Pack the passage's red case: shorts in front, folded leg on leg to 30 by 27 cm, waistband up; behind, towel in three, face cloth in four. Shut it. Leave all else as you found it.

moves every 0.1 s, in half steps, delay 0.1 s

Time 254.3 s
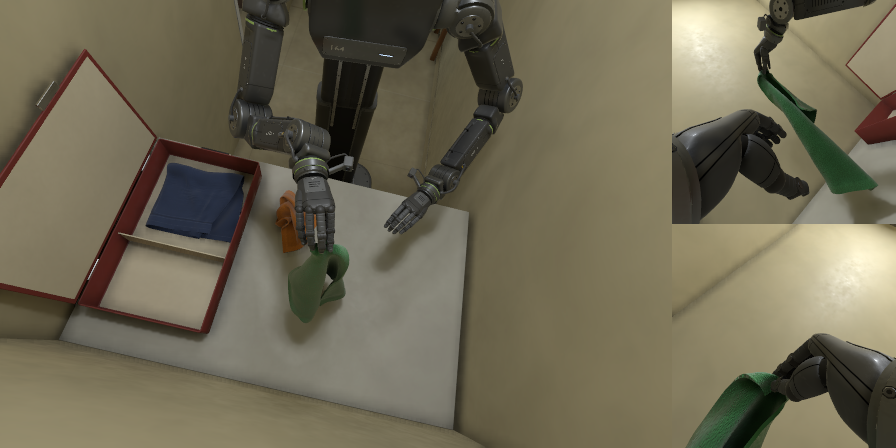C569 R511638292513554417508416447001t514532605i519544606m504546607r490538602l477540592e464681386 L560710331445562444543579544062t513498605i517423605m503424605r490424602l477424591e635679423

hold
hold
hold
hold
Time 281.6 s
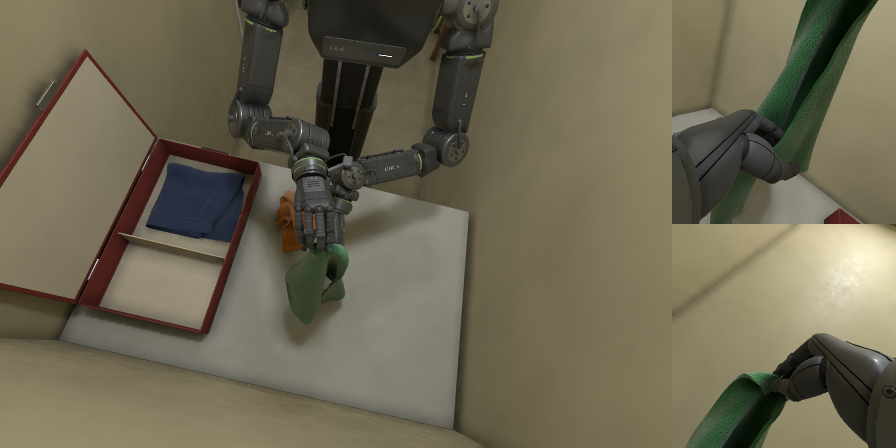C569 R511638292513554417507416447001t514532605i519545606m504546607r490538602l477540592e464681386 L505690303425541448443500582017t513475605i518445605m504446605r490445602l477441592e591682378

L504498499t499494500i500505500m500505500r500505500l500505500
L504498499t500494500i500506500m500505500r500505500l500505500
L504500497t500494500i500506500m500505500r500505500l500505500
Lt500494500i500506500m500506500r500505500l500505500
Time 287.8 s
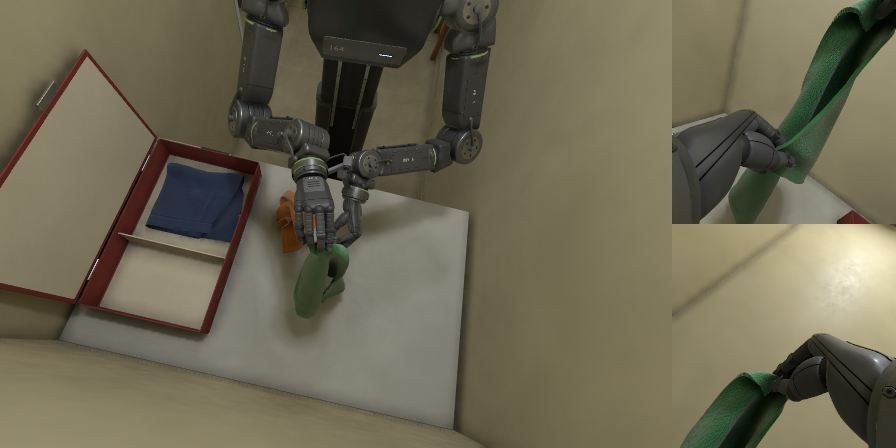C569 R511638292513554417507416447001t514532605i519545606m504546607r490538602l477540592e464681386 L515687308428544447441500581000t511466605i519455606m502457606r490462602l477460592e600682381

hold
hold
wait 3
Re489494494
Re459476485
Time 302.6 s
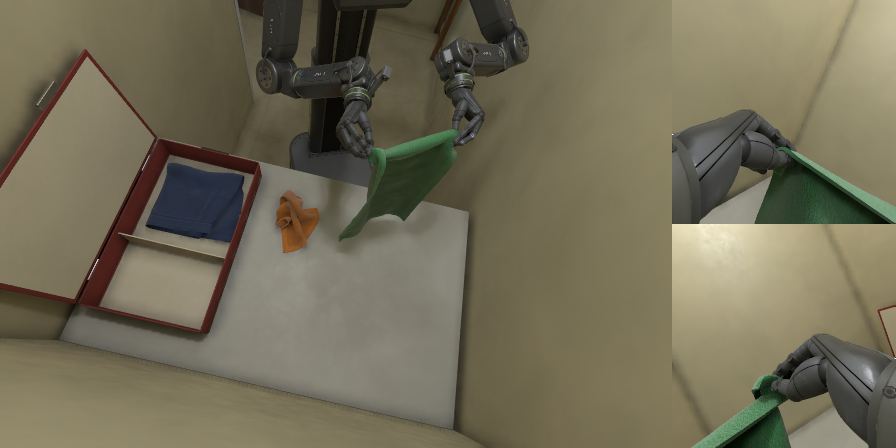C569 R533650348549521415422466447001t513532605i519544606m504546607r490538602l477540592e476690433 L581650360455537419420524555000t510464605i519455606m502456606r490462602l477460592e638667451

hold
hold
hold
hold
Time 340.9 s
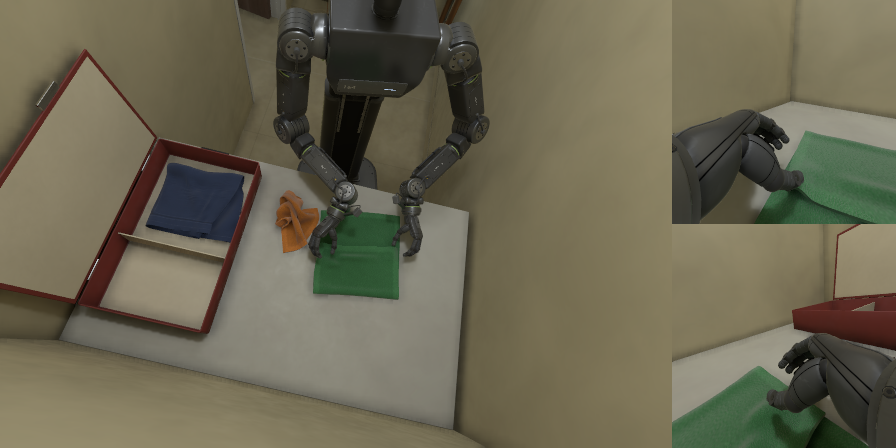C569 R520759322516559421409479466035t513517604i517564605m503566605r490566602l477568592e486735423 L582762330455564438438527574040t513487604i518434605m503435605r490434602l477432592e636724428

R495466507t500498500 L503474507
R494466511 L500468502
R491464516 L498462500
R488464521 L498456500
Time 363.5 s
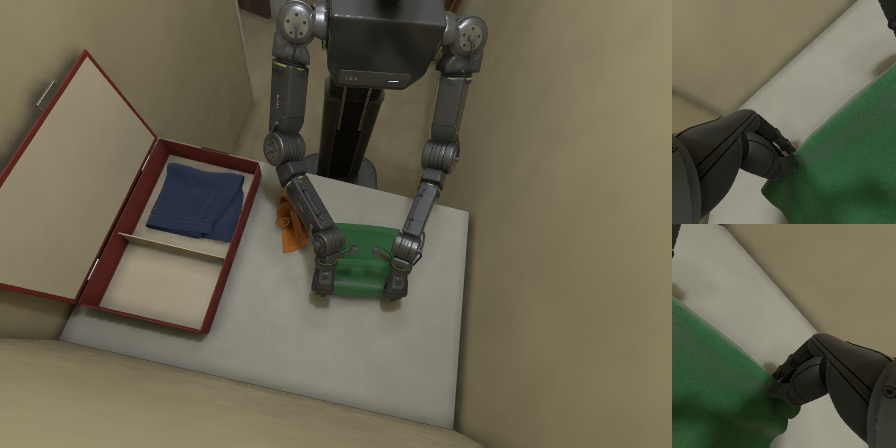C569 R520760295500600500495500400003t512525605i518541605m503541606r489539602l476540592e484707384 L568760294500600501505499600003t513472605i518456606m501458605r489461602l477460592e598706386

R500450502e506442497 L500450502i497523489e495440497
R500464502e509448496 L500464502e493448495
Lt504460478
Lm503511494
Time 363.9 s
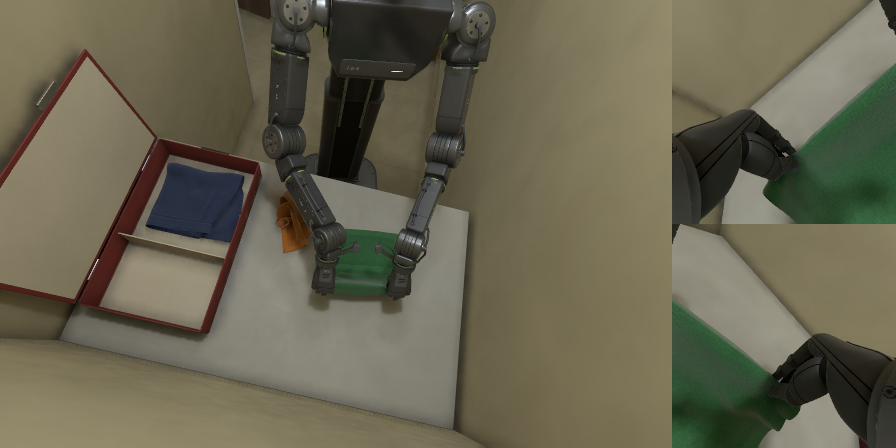C569 R520752295500600500495500400003t512525605i518541605m503541606r489539602l476540592e484698384 L568753294500600501505499600002t514472605i518457606m501458605r489461602l477460592e598697386

Li497522488
Li497523488
hold
Lt504460478m501512494
R501496504 L501496504
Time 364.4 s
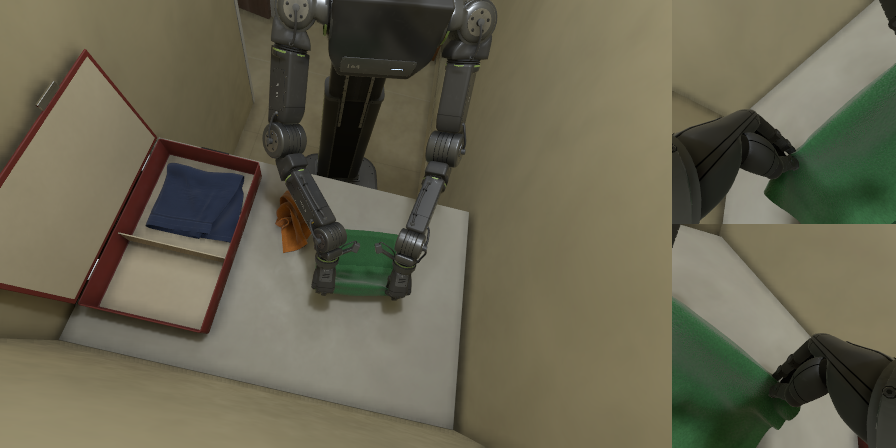C569 R520752294500600500495500400003t512525605i518541605m503541606r489539602l476540592e485697384 L568752293500600501505499600002t514471605i518455606m503458606r489461602l477460592e598695385

R500484508496498501500 L501484508496500501500
R500470512492498501500 L502470510492498501500m501512493
R501458516488498500500 L501456514488498500500t504460477
R499450518486498501500 L503448514484498501500
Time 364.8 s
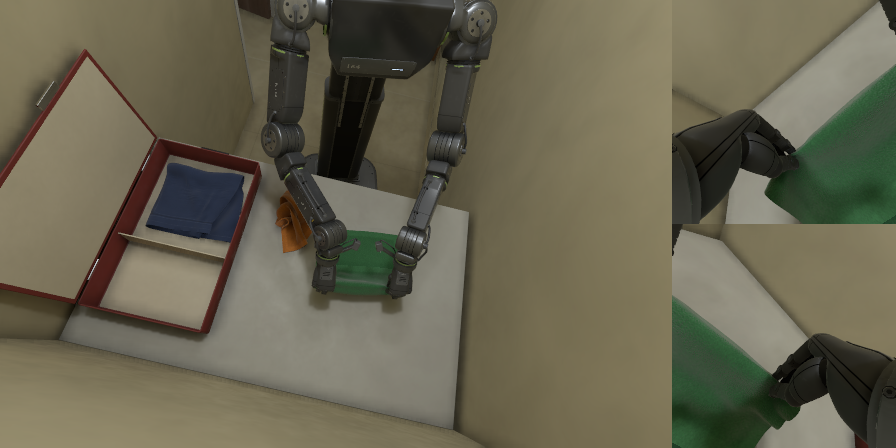C569 R520750295500600498496498400003t512525605i518541605m503541606r489539602l476540592e483698385 L568751294500600499505501600002t514471605i518455606m503458606r489461602l477460592e599696387

R502444520484498501500 L501442516482498501500
R499438518482498501500 L501438516482498501500
R501434518482498499500 L503434516480498502500e532510520
R501430514480498500500 L501430516480498500500e539504515
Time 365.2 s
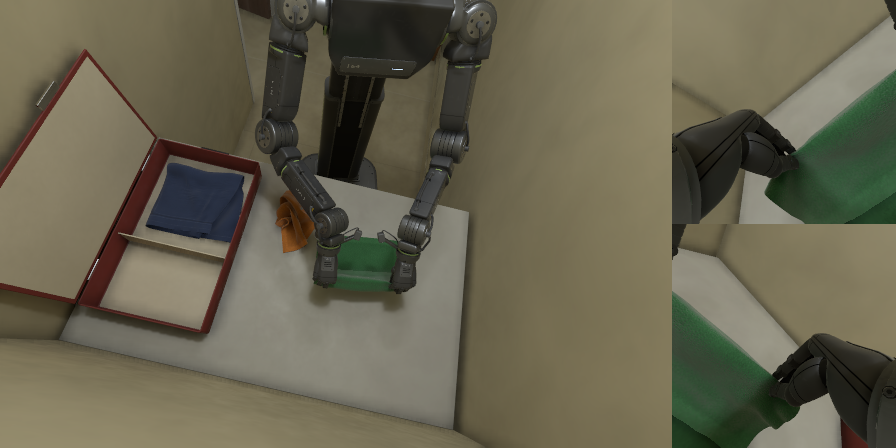C569 R520740298500599488497488401003t512526605i518542605m503541606r489539602l476540592e479700389 L568741296499599489504511599002t514471605i518455606m503457606r489461602l477460592e603700391

R500426512478498500500 L501426516478496500500e539502513
R500424508478496500500 L499422516478496500500
R499418506476496501500 L499418516476494501500
R499414506476494501500 L499414516476494501500
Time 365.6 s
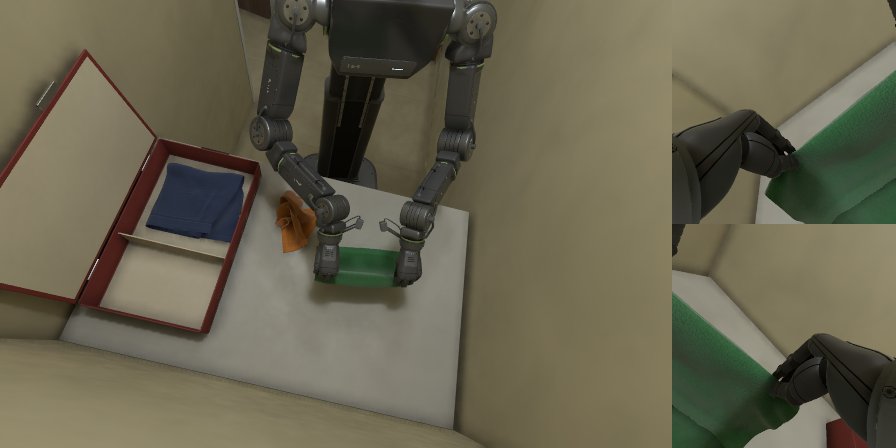C569 R520729299500597476498476403003t512526605i518543606m503542607r489539602l476540592e475701392 L568729298500597477502523597002t514471605i518455606m503457606r489461602l477460592e609701394

R499412504476494501500 L501412514473494499500
R499412504475494499500 L501412514473494499500
R499412504473494499500e477490498 L501414514473494499500
R499414504473492499500e475490497 L499414515474494501500
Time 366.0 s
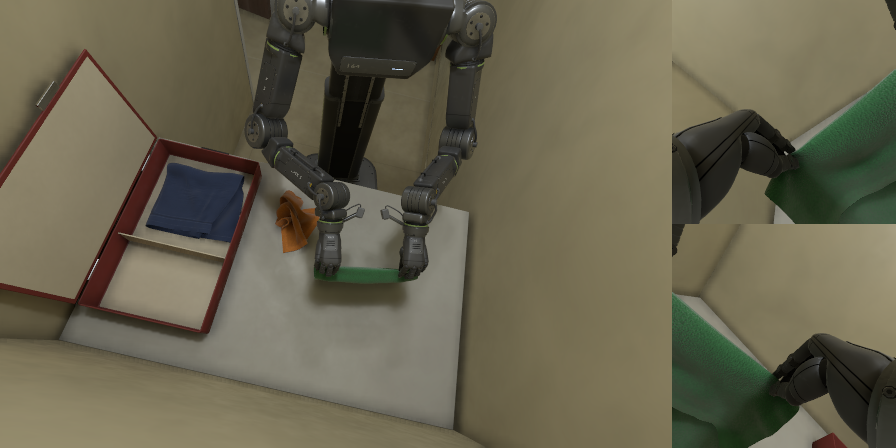C569 R520715299501593464501464407003t513527605i518543606m503543607r489539602l476540592e471701392 L568715299501593463499537593002t514471605i518455606m503457606r489461602l477460592e611702396

R498418502473490499500e475488495 L497418515475490499500
R498422500475488499500 L497420515475488499500
R498424498477486496500 L495424517477484496500
R497428496477484496500 L495428517477482496500
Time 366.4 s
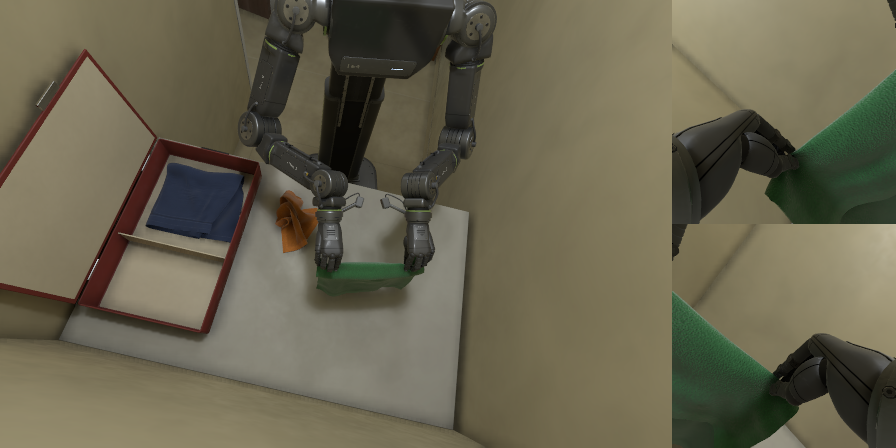C569 R520701298503587451506451413003t513527605i518544606m503543607r489539602l476540592e467699392 L568701301503587451494550587002t514470605i518455606m503457606r489461602l477460592e611703397

R497432493479482496500 L493432518479482496500
R496436491479482496500 L491436516479484498500e478498492
R496440489481484496500 L490440514479484498500
R496444489481486496500 L490444514481486497500e471500495
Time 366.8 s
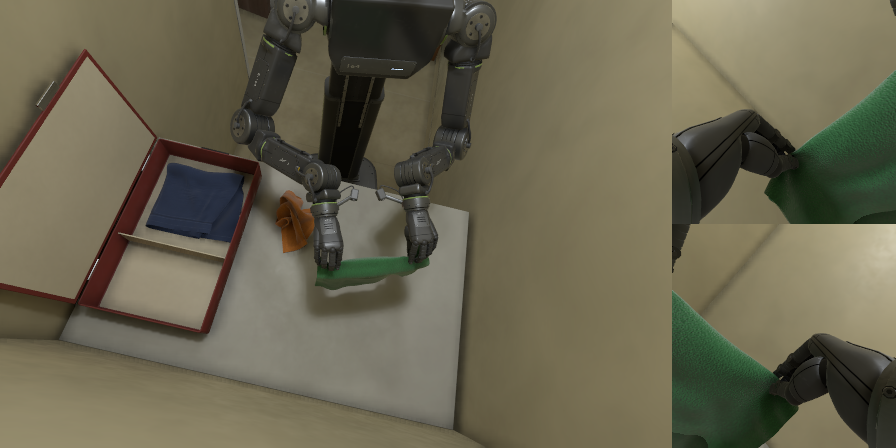C569 R520690296510581442513441420003t513528605i518544606m503543608r489539602l476540592e463696391 L567690303510580441488559579002t514470605i518455606m503457607r489461602l477460592e607703397

R496448489481486497500 L492450514483486497500e467502496
R498452488483488497500 L492454514483488497500
R498458490485488497500 L492458514485488497500
R498464490487490498500 L494464513487490496500
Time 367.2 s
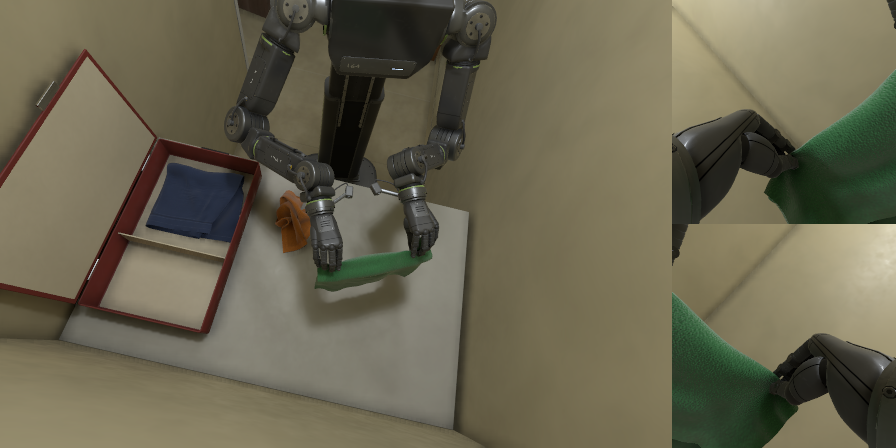C569 R519682294516574435517433428003t514528605i519545606m503543608r489539602l476540592e459694390 L565682305515574435483567572002t514470605i518455606m503456607r489461602l477460592e603703396

R499474494489492498500 L496474509489492498500
hold
hold
hold
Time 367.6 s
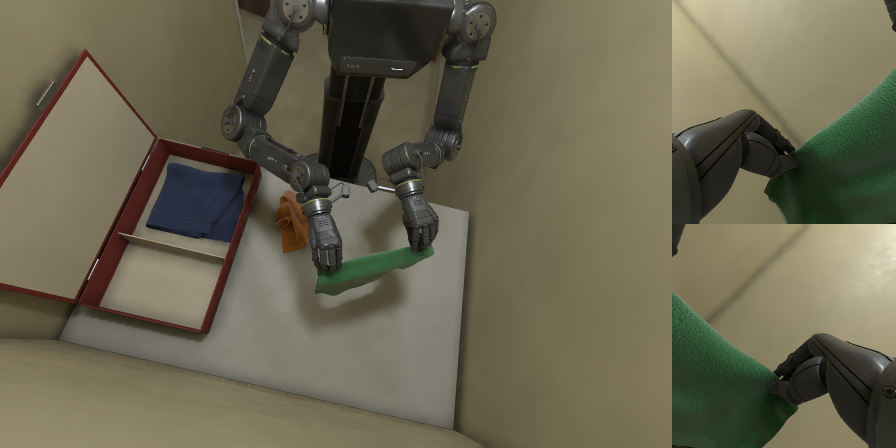C569 R519678292520571432520430432003t514529604i519545606m503543608r489539602l476540592e458692389 L565678305519571432481571568002t514470605i518455606m503456607r489461602l477460592e600703396

L503498504
hold
hold
hold
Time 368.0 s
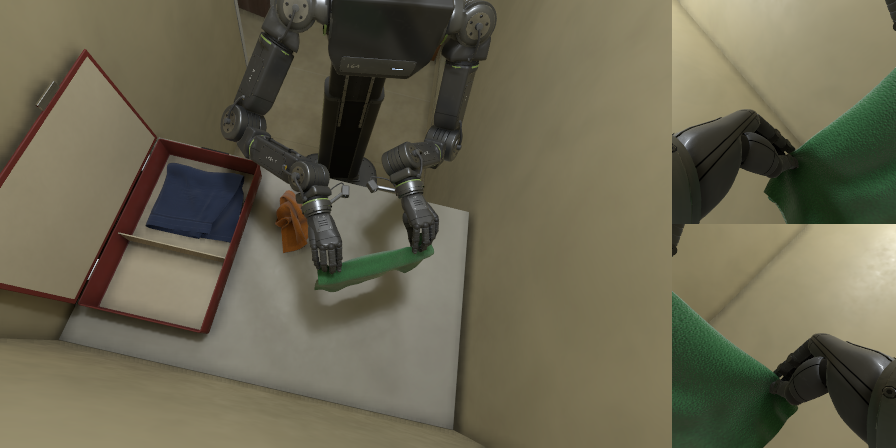C569 R519678292520571432520429432003t514529604i519545606m503544608r489539602l476540592e458692389 L565678306519571432481571568002t514470605i518455606m503456607r489461602l477460592e600703396

hold
hold
hold
hold
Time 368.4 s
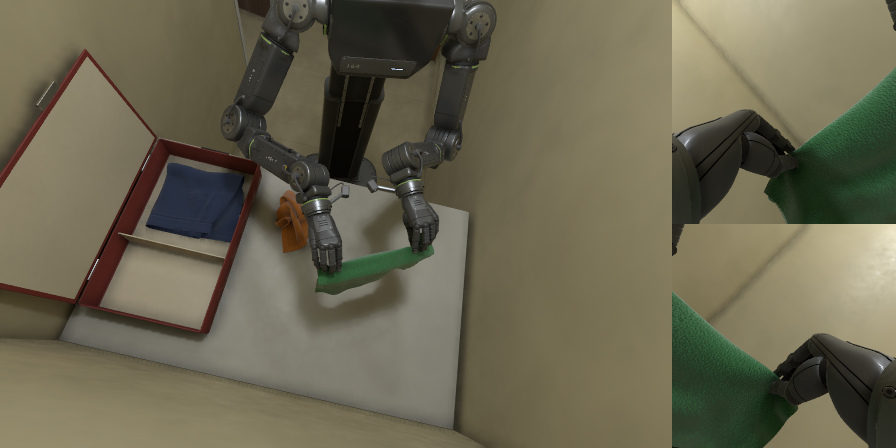C569 R519678292520571432520429432003t514529604i519545606m503544608r489539602l476540592e458692389 L565678306519571432481571568002t514470605i518455606m503456607r489461602l477460592e600703396

hold
hold
hold
hold
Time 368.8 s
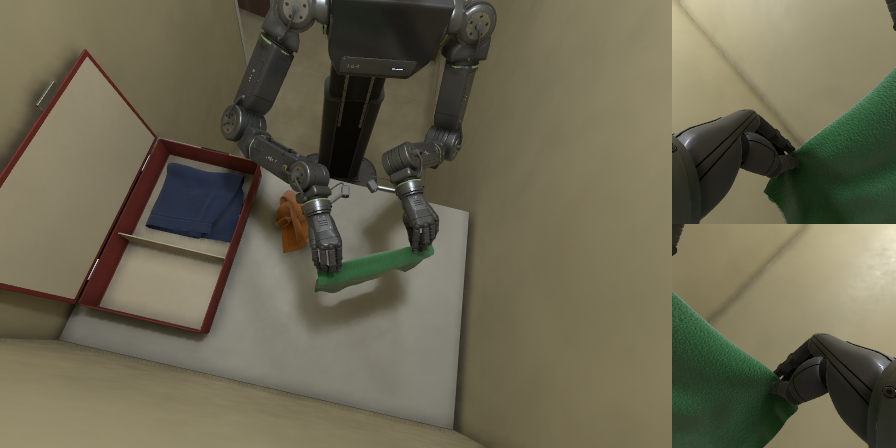C569 R519678292520571432520429432003t514529604i519545606m503544608r489539602l476540592e458692389 L565678306519571432481571568002t514470605i518455606m503456607r489461602l477460592e600703396

hold
hold
hold
hold
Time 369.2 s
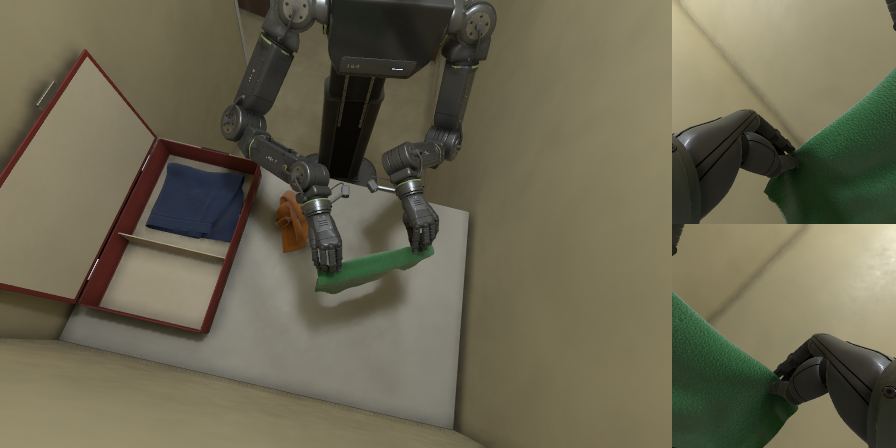C569 R519678292520571432520429432003t514529604i519545606m503543608r489539602l476540592e458692389 L565678306519571432481571568002t514470605i518455606m503456607r489461602l477460592e600703396

hold
hold
hold
hold
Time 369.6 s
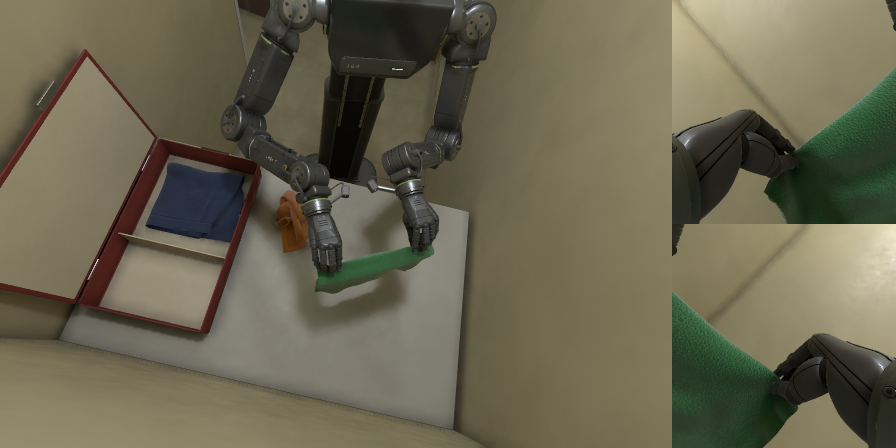C569 R519678292520571432520429432003t514529604i519545606m503543608r489539602l476540592e458692389 L565678306519571432481571568002t514470605i518455606m503456607r489461602l477460592e600703396

hold
hold
Re521516504
Re547538513
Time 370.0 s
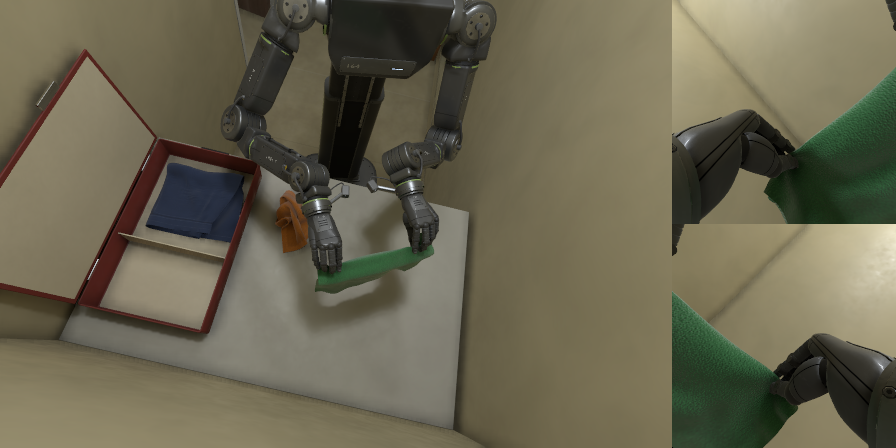C569 R519678292520571432520429432003t514529604i519545606m503543608r489539602l476540592e458692389 L565678306519571432481571568002t514470605i518455606m503456607r489461602l477460592e600703396

Re573554521
Re592558525
Re603554525
Re588540522
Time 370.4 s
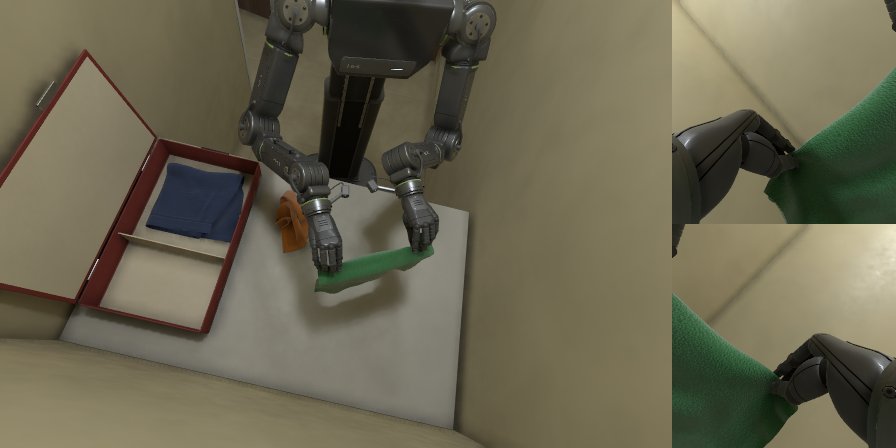C569 R519678292520571432520429432003t514529604i519545606m503543608r489539602l476540592e467699392 L565678306519571432481571568002t514470605i518455606m503456607r489461602l477460592e600703396

R498500502
hold
hold
hold
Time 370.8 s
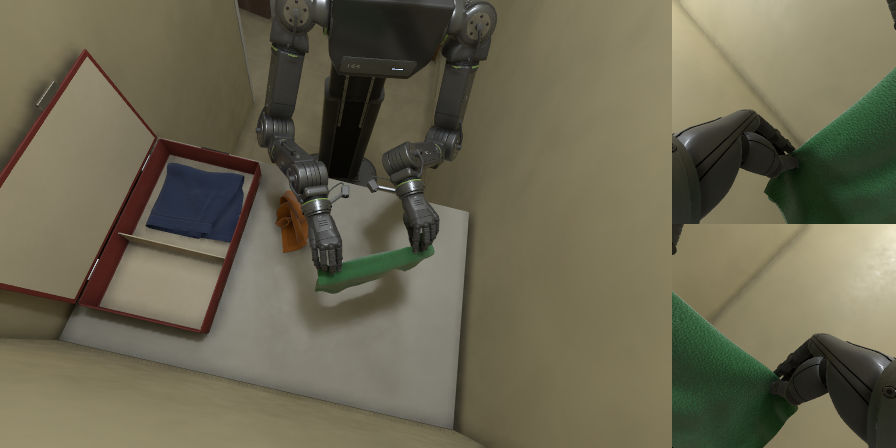C569 R519678292520571432520429432003t514529604i519545606m503543608r489539602l476540592e477704395 L565678306519571432481571568002t514470605i518455606m503456607r489461602l477460592e600703396

hold
hold
hold
Re512502500
Re531508504
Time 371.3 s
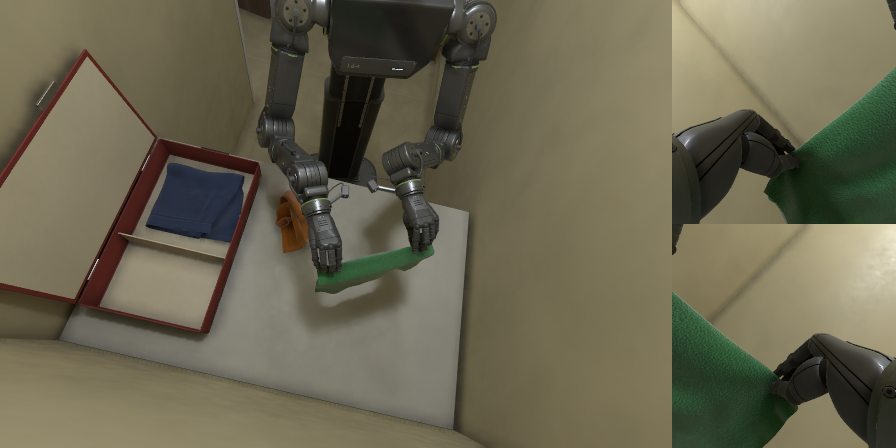C569 R519678292520571432520429432003t514529604i519545606m503543608r489539602l476540592e477704395 L565678306519571432481571568002t514470605i518455606m503456607r489461602l477460592e600703396

Re552512508
Re563512510
hold
hold
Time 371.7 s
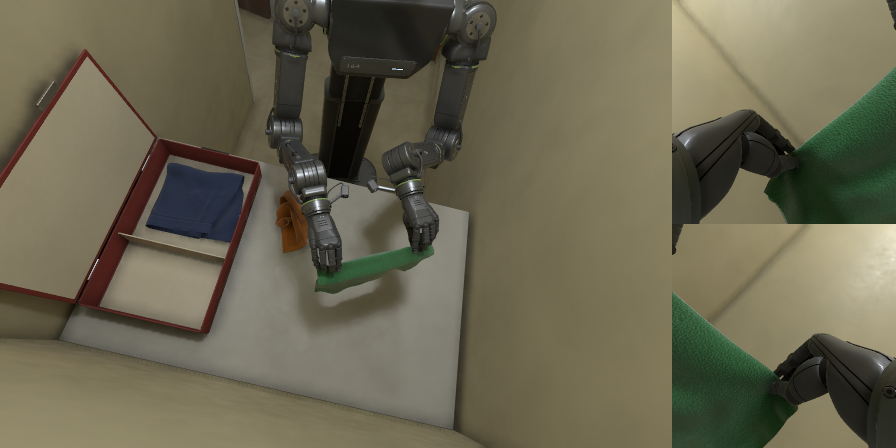C569 R519678292520571432520429432003t514529604i519545606m503544608r489539602l476540592e484705396 L565678306519571432481571568002t514470605i518455606m503456607r489461602l477460592e600703396

hold
hold
hold
hold
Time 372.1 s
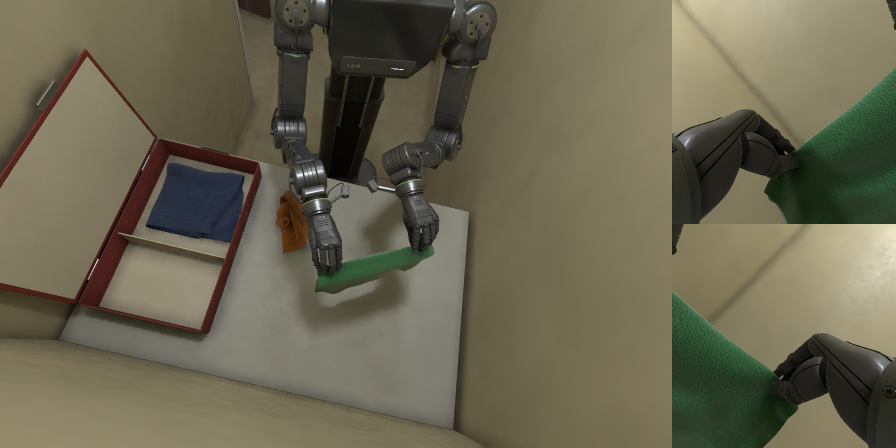C569 R519678292520571432520429432003t514529604i519545606m503544608r489539602l476540592e487706397 L565678306519571432481571568002t514470605i518455606m503456607r489461602l477460592e600703396

B501499499
B504494494
B509484484
B515474474
B521465465
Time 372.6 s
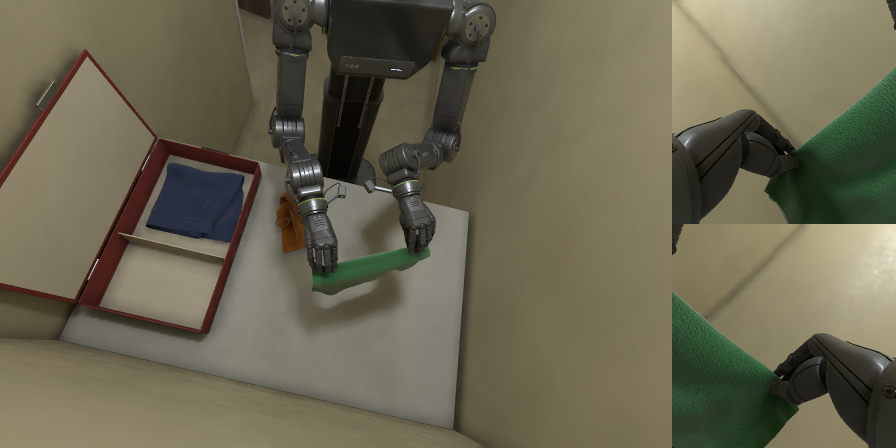C569 R515678292518571432519429432003t514529604i519545606m503544608r489539602l476540592e483706396 L561678304517571431482571568002t514470605i518455606m503456607r489461602l477460592e596703393

B525457457
B528450451
B530446447
B532443444
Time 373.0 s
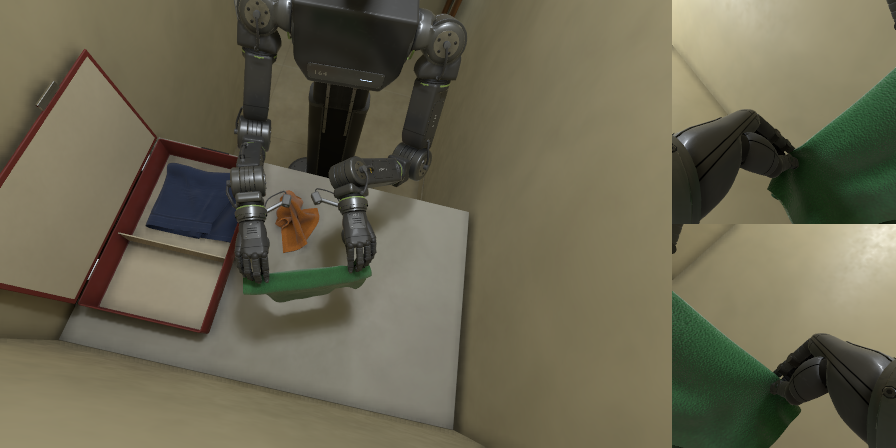C569 R475679285510571430510430430003t513529604i519545606m503544608r489539602l476540592e458706393 L523678292509571430491571570002t514470605i518454607m503456607r489461602l477460592e570703376

B532442442
B532442442
B530445445
B528450450
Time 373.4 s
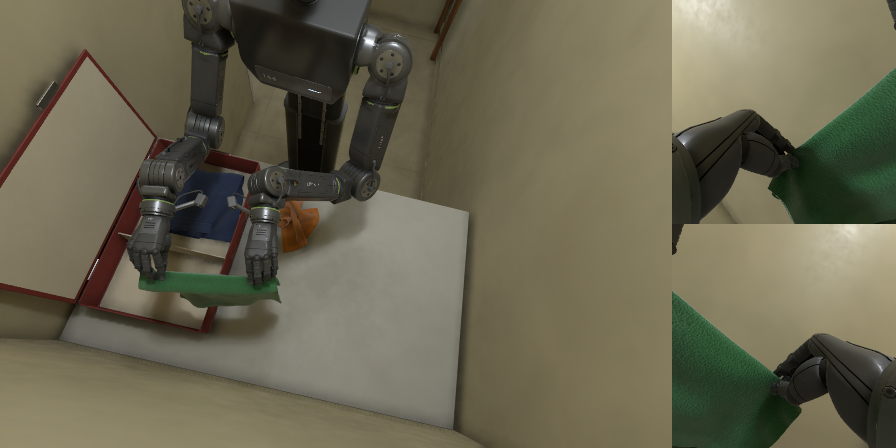C569 R422678286498571430498429429003t512529604i519545606m503544608r489539602l476540592e424706395 L470678284497571429503571571002t515470605i518454607m503457607r489461602l477460592e532703359

B525456456
B521463463
B517472472
B511482482
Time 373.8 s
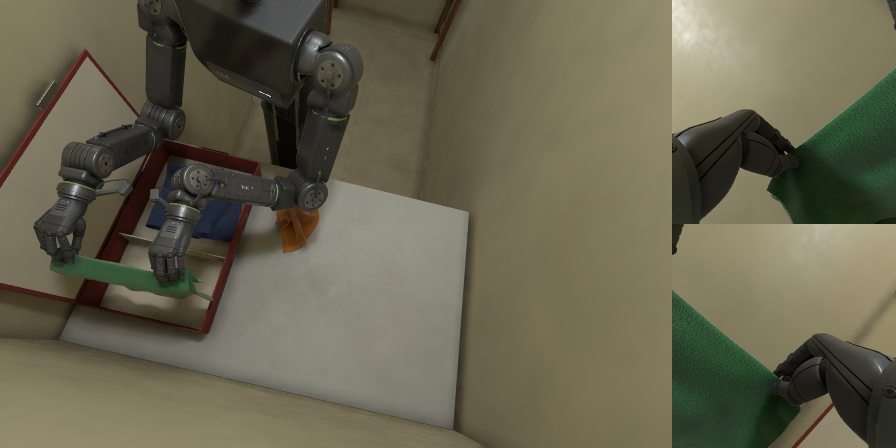C569 R380678293489571430488429430003t512529604i519545606m503544608r489539602l476540592e398706401 L427678285488571430512571570002t515470605i518454607m503457606r489462602l477460592e499703350

R508496500500502502500 B505492491
hold
hold
R504498501
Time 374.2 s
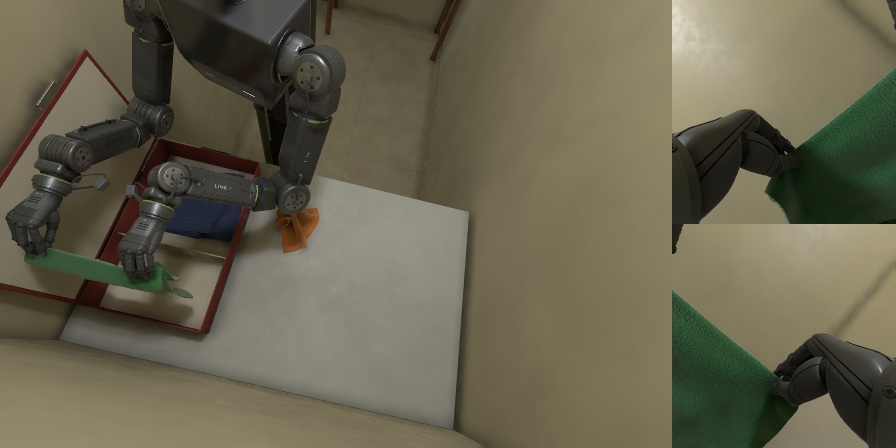C569 R370678295486571431485429431003t512529604i519545606m503544608r489539602l476540592e392706402 L417678285485571431515571569001t515470605i518454607m503457606r489462602l477460592e491703349

hold
hold
hold
hold
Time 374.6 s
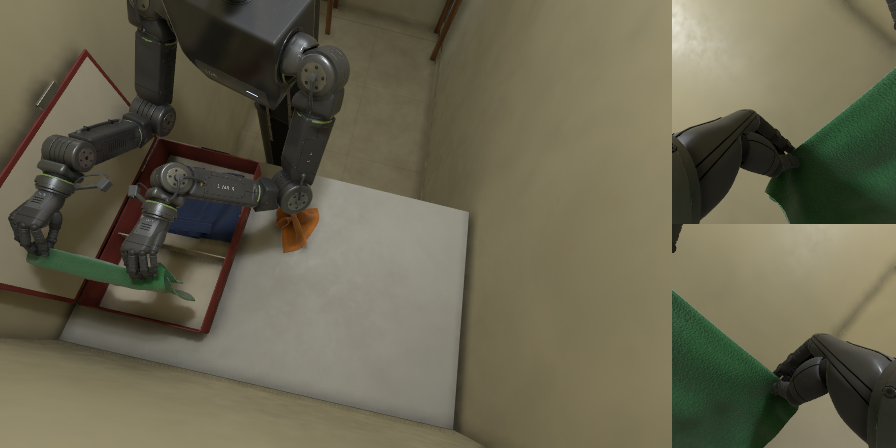C569 R371678295485571431485429431003t512529604i519545606m503544608r489539602l476540592e392706402 L418678285485571431515571569001t515470605i518454607m503457606r489462602l477460592e491703349

hold
hold
hold
hold
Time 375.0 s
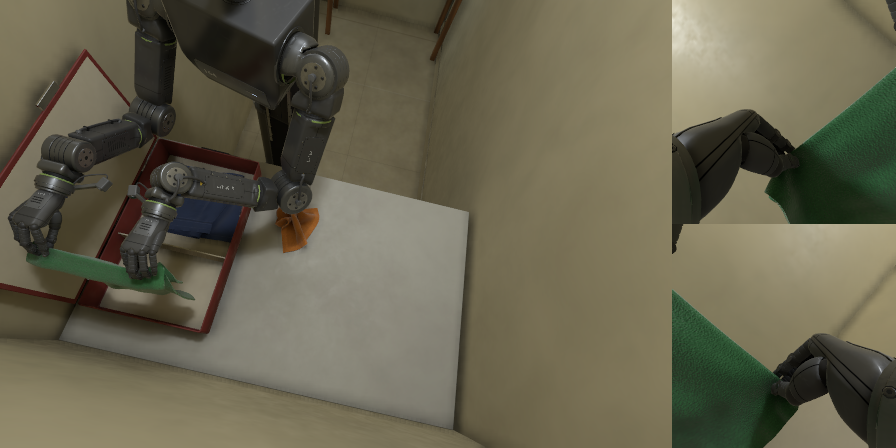C569 R371678295485571431485429431003t512529604i519545606m503544608r489539602l476540592e392706402 L418678285485571431514571569001t515470605i518454607m503457606r489462602l477460592e491703349

hold
hold
hold
hold
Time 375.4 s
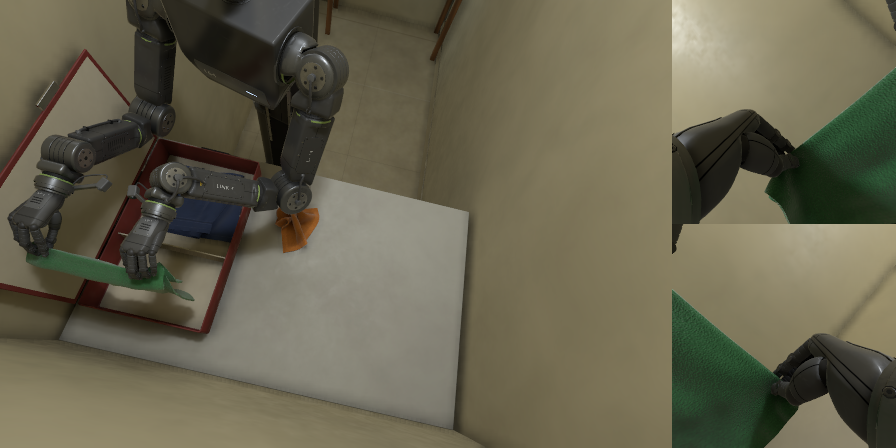C569 R371678295485571431485429431003t512529604i519545606m503544608r489539602l476540592e392706402 L418678285485571431514571569001t515470605i518454607m503457606r489462602l477460592e491703349

hold
hold
hold
hold
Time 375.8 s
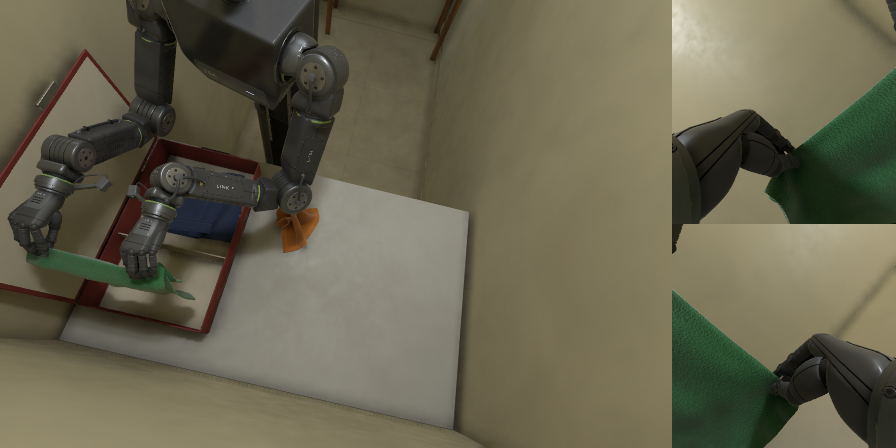C569 R371678295485571431485429431003t512529604i519545606m503544608r489539602l476540592e392706402 L418678285485571431514571569001t515470605i518454607m503457606r489462602l477460592e491703349

hold
R502504498502500500500 L502504498502500500500
R501512494504500499500e485494499 L501512494504500499500
R500520488506500499500e479492498 L500520488506500499500
R499524486506500499500e475490499 L499526484506500499500
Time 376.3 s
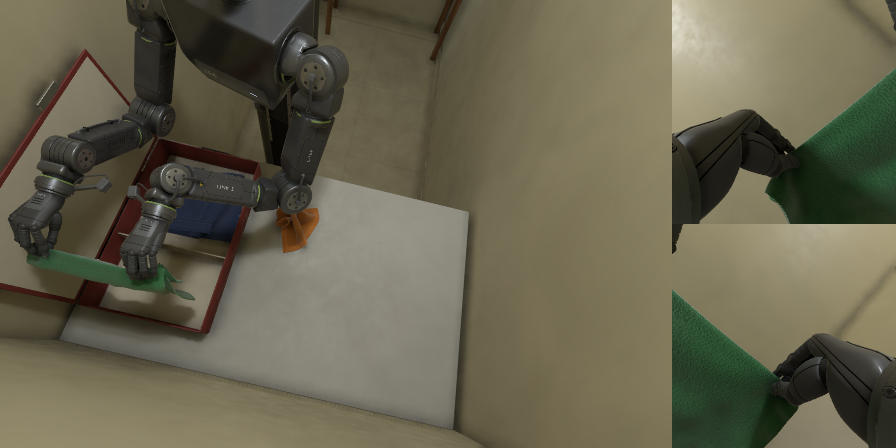C569 R371679295485572432485430430003t512529604i519545606m503544608r489539602l476540592e391706402 L418679285485571431515570570001t515470605i518454607m503457606r489462602l477460592e491703348

R499528484508500499500e471488497 L499528484508500499500
R499530482508500499500e467486498 L499530482508500499500
R499534482508500499500e463484499 L499534484510500498500
R499538484510500498500e461484499 L497538484510500498500
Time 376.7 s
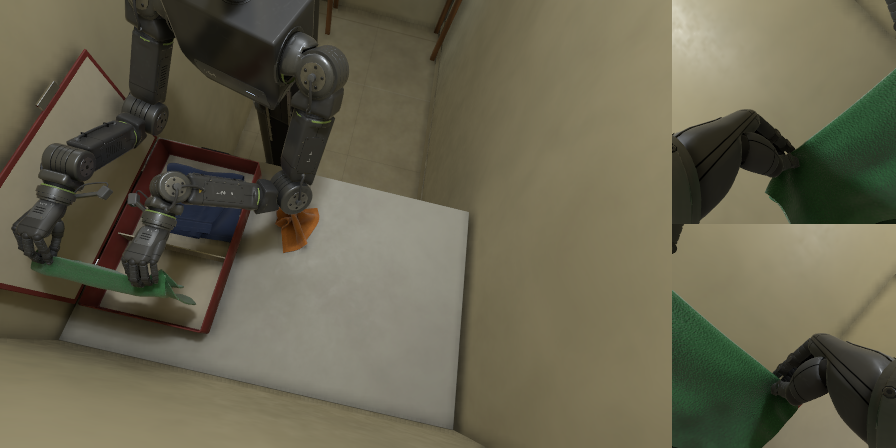C569 R371684292486574435485433427003t512529604i519544606m503544608r489539602l476540592e387704402 L417684282486574434515567573001t515470605i518454607m503457606r489462602l477460592e491703348

R499538486509500496500e461482499 L497540486510500498500
R498540488510500498500e463482499 L497540486510500498500
R498542490510500498500 L498540488510500498500
R495542493508500499500t506537480 L498542490507500497500
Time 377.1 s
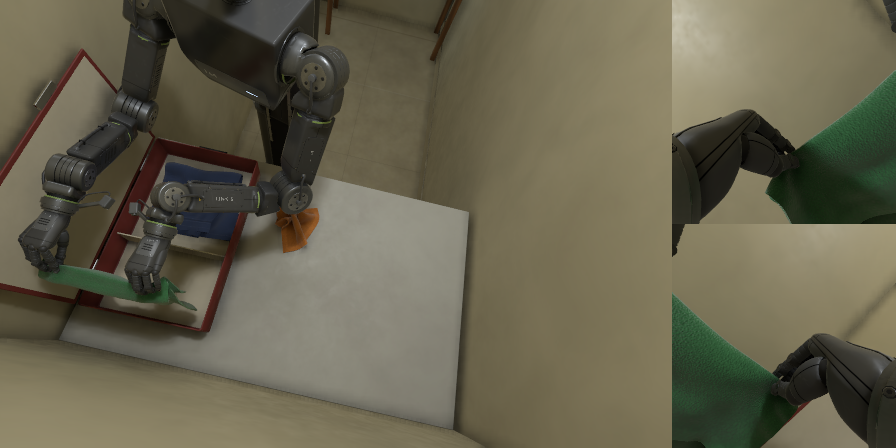C569 R371690289487578439484437424003t512528604i519544606m503544608r489539602l476540592e381702402 L417690279487578439516563576001t515470605i518454607m503457606r489462602l477460592e491703348

R495542493508498499500 L497540494507500497500
R495540495507500497500 L497540494506500499500
R497536496506500499500 L497536496506500499500
R498534498506500499500 L498534498506500499500
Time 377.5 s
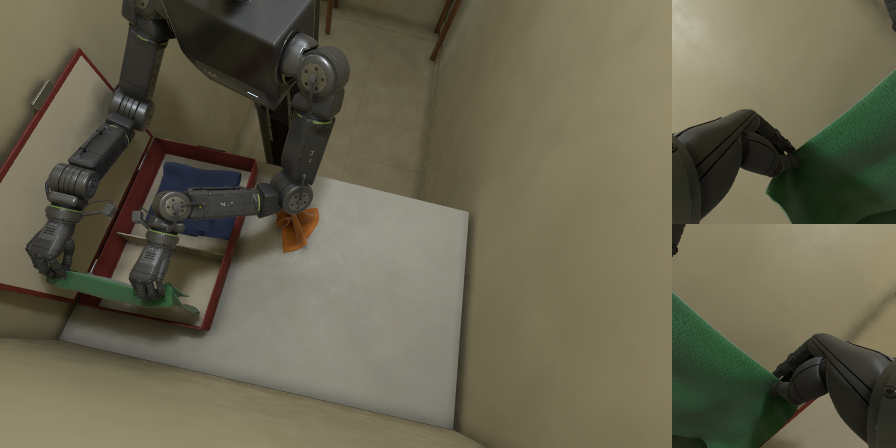C569 R370697287488581442483441421003t511528605i519544606m503544608r489539602l476540592e380701402 L417697277488581442517559579001t515470605i518455606m503457606r489462602l477460592e491704349

R500530500506500499500 L498530500506500499500
R500526500 L500526500
R502516500 L502518500504500499500
R502508502502500500500
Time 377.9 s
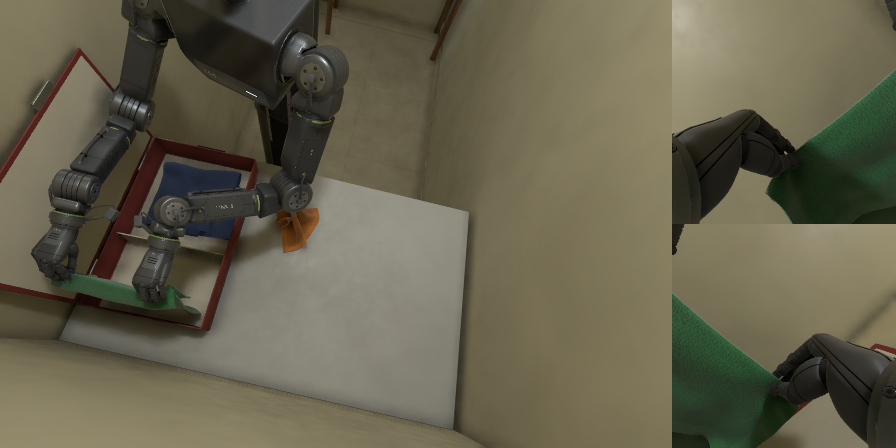C569 R370703287488582445483443419003t511528605i519544606m503544608r489539602l476540592e381701402 L416703277488582445517557581001t515470605i518455606m503457606r489462602l477460592e491704350

hold
hold
hold
hold
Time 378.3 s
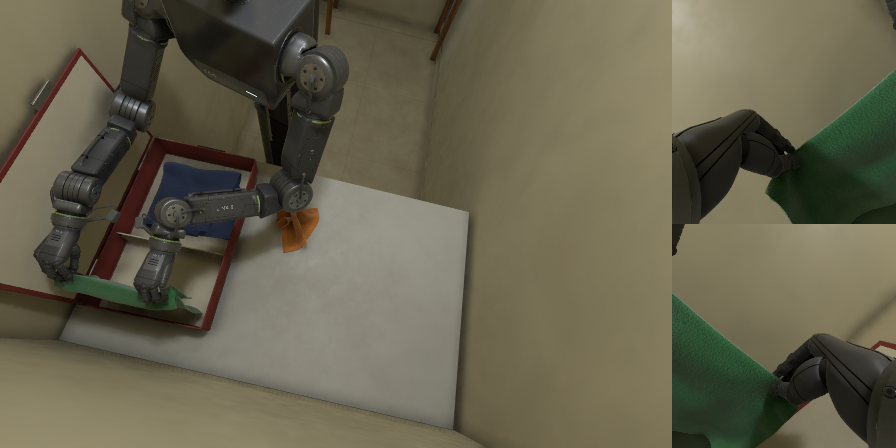C569 R370704287489583445483444419003t511528605i519544606m503544608r489539602l476540592e381701402 L416704277489583445517556581001t515470605i518455606m503457606r489462602l477460592e491705350

hold
hold
hold
hold
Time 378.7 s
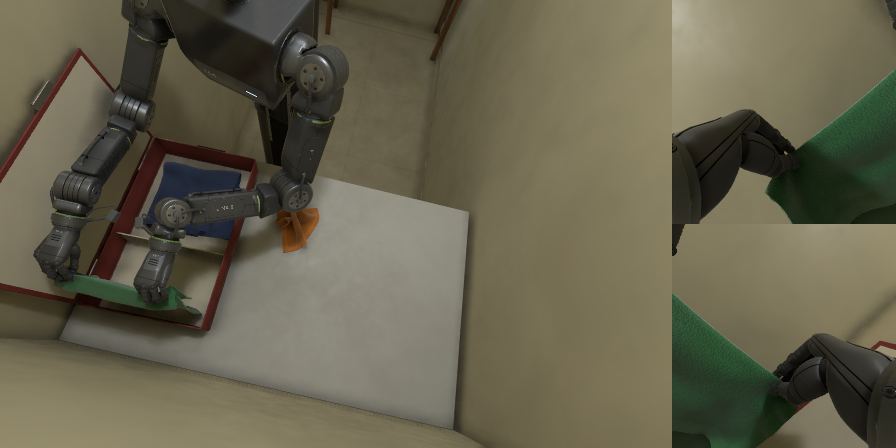C569 R370704287489583445483444419003t511528605i519544606m503544608r489539602l476540592e381701402 L416704277489583445517556581001t515470605i518455606m503457606r489462602l477460592e491705350

hold
hold
R502498502500504500500 L503498504498504500500
R502498502498510500500e507502497 L503496506498510500500
R505498503498514500500 L503496507498516500500e530498486
